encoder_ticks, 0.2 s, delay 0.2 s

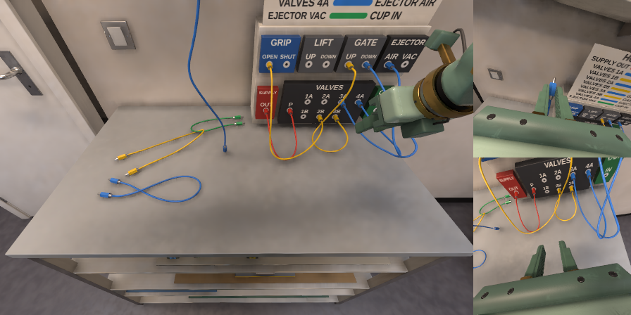R joints 108 68 -78 130 105 -100 88, 500 -267 1049, 57 6 -82, 10 -100 0, 28. L joints 137 13 -79 77 86 -101 94, 632 47 1385, 95 0 -30, 0 -100 0, 13. Torso joints 253. Base. Head 0 46. Camera 183 0 1288, 69 0 -72, 0 -100 0
3275,2817,1162,3531,3244,909,3054,28,3606,2201,1153,2927,3025,898,3113,13,253,0,0,2048,2048,2571

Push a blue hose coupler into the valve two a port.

3275,2817,1162,3531,3244,908,3054,28,3598,2206,1148,2944,3019,897,3127,0,253,0,0,2048,2048,2570
